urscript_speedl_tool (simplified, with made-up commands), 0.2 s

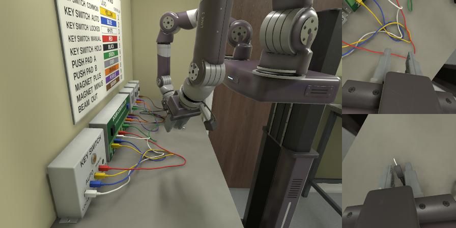R 56 387 903, 38 81 -45, -78 1 -63, 24. L 18 248 547, -28 82 50, 86 -2 51, 31. Base. Camera 419, 1 36 93, 100 -4 0

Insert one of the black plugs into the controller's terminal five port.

right: speedl(in_tool([-0.019, -0.003, 0.024, 0.01, 0.01, 0.00]), a=5)
right: rq_move(190)
left: speedl(in_tool([0.000, 0.000, 0.000, 0.00, 0.00, 0.00]), a=5)
left: rq_move(171)
set_base([0.000, 0.000, 0.00])
